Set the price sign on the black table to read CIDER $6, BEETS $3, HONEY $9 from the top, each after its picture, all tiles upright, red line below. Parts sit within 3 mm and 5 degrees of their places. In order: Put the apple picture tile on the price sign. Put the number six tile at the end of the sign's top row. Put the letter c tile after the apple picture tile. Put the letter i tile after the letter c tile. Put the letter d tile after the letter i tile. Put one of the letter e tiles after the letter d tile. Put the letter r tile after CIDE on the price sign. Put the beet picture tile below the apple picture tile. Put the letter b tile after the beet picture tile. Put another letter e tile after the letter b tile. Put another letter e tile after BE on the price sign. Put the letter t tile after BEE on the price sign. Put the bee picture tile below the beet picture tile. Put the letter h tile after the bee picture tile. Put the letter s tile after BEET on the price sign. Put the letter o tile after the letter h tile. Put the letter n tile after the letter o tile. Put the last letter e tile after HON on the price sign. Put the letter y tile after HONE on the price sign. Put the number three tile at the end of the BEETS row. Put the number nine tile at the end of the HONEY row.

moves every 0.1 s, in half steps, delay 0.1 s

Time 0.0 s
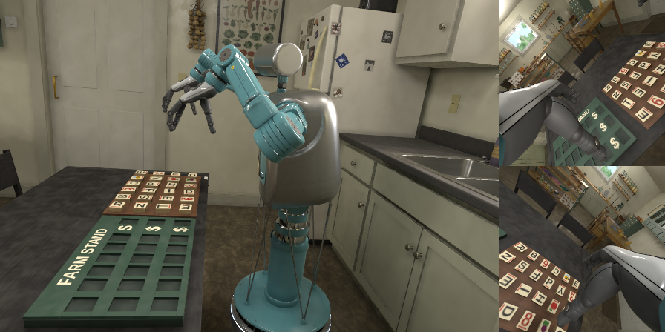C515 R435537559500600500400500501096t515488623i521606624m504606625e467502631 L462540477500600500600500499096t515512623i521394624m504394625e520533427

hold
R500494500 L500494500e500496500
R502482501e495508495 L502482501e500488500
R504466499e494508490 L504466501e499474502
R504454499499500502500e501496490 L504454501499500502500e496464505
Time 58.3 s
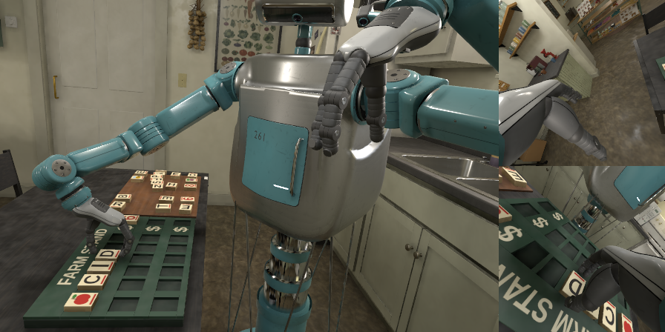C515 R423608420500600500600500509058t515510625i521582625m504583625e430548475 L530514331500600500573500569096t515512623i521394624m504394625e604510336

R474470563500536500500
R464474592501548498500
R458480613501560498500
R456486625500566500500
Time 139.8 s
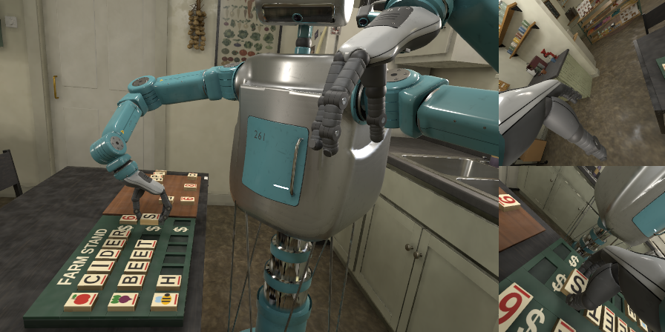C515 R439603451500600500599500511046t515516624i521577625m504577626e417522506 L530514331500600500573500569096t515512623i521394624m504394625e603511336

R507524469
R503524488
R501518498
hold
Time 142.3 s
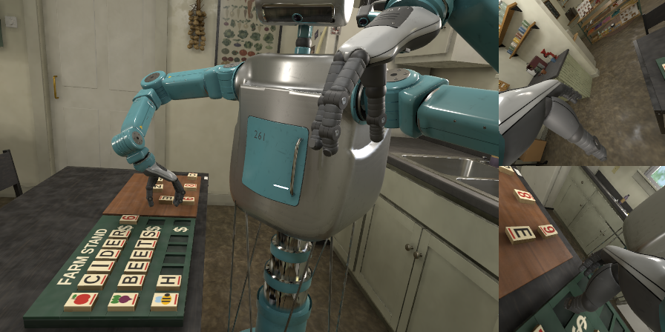C515 R441601487500600500588500548060t515509624i521584625m504585626e425515530 L530514331500600500573500569096t515512623i521394624m504394625e603511336

R501500629500462500500
R501500629500464500500
R503500630502464501500
R503500628502464501500
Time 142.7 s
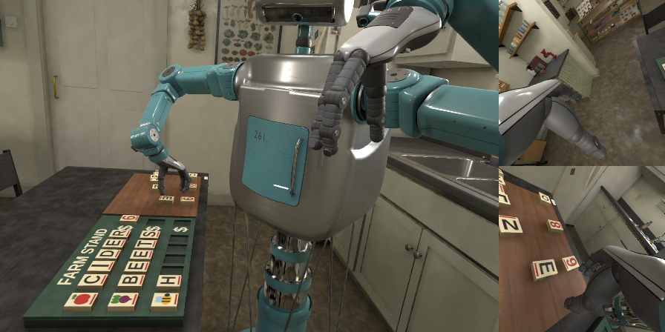C515 R442601515500600499572500570060t515509624i521584625m504585626e437508547 L530514331500600500573500569096t515512623i521394624m504394625e603511336

R501500627502462501500e570462561
R501500627502462501500
R501500627500464500500
R501500629500464500500
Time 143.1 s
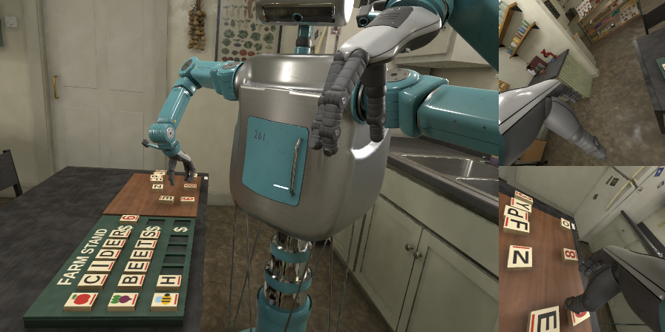C515 R442601542500600499550500587060t515509624i521584625m504585626e452499558 L530513331500600500573500569096t515512623i521394624m504394625e603511336

R501500629502462501500e561454526
R501502627502462501500e555460520
R501504627500464500500
R501512627499464502500
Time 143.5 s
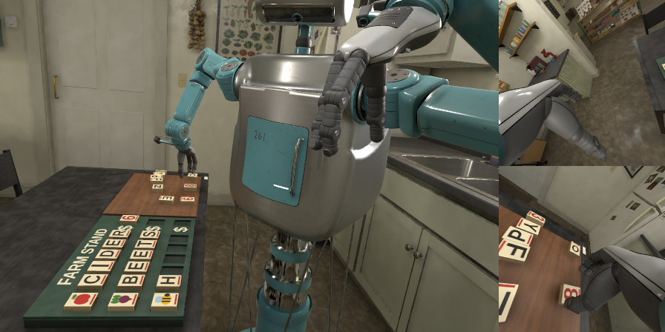C515 R443602570501600500525500597060t515509624i521584625m504585626e464490562 L530513331500600500573500569096t515512623i521394624m504394625e603511336

R502518623501466502500
R502524609502468501500
R501528592500474500500e501522504
R498526564500482500500
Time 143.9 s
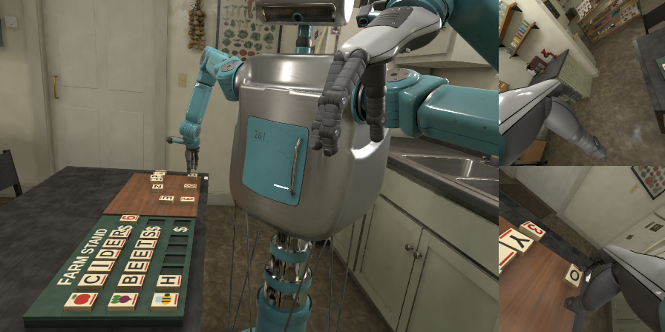C515 R443607594501600499501501600060t515509624i521584625m504585626e465491563 L530514331500600500573500569096t515512623i521394624m504394625e603511336

R499518541502488501500
R499510518
R500504506
hold
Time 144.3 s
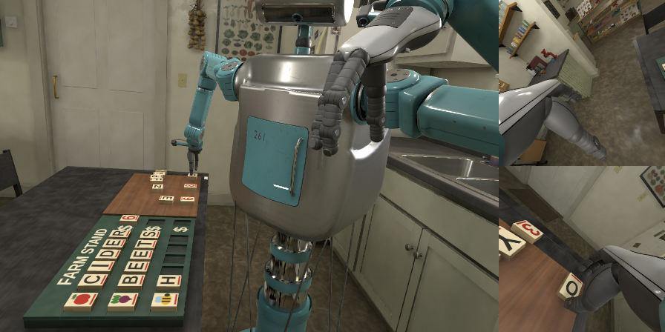C515 R443609599500600500496500600060t515509624i521584625m504585626e465494563 L530514331500600500573500569096t515512623i521394624m504394625e603511336

hold
R500508500
R500516500
R498518501499498502500e460516487
R500520500t500504500i500497500m500497500e435514473
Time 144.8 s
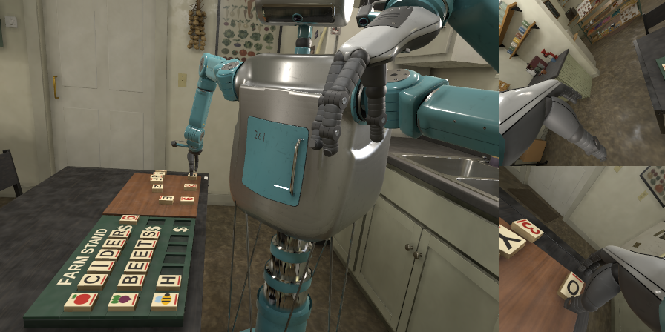C515 R443611599500600500496500600060t515509624i521584625m504585626e461496562 L530514331500600500573500568096t515512623i521394624m504394625e603511336

R502518499501500498500t500506500i500495500m500495500e448514477
R502512499501502498500t500506500i500495500m500495500e476512489
Rt500505500i500495500m500495500e493502496
Rt500501500i500499500m500499500
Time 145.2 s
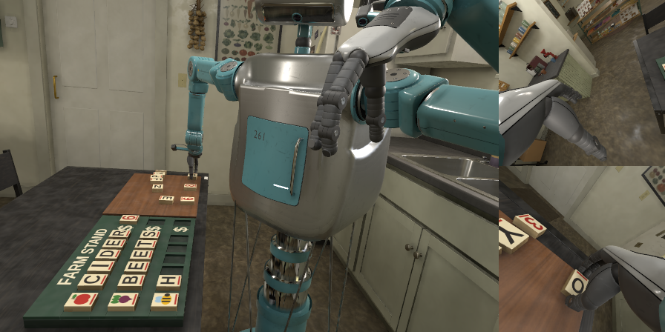C515 R444615599500600500496500600050t515515624i521579625m504580626e454498559 L530514331500600500573500568096t515512623i521394624m504394625e603511336

R499488498t500509499i500494500m500497499
R501474496t501520496i500488498m500494498
R504464485500502500500t502527494i499483497m501491498
R504460464500504500500t502522495i499486497m501492498
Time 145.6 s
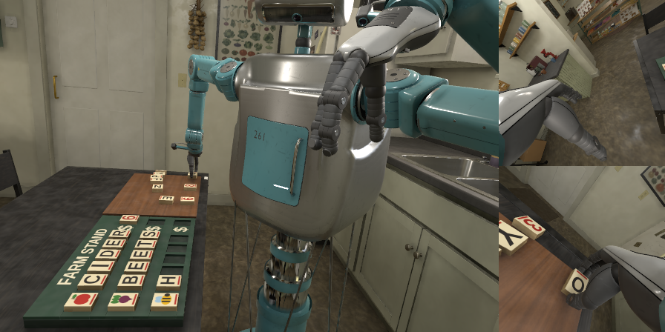C515 R444611599500600500496500600045t515518624i521577625m504578625e457493559 L530514331500600500573500569096t515512623i521394624m504394625e603511336

R507462431500506500500t501520496m500491498
R511466403500510500500t501517497i500488498m500492499
R514474383500514500500t501515498i500490499m500494499
R516482371498516499500t501513498i500491499m500495499
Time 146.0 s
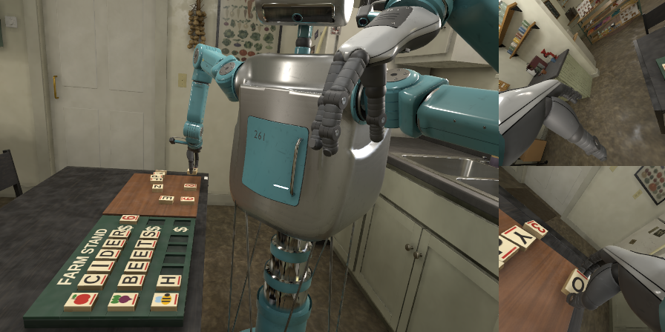C515 R445603582500600501502499600045t515517624i521577625m504577625e460485559 L530514331500600500573500569096t515512623i521394624m504394625e603511336

R515490365498518499500t501511498i500492499
R516496363500520500500t501510499i500494499m500496499e474538497
R516500363500522500500t500509499
R516502363498522499500t500509499
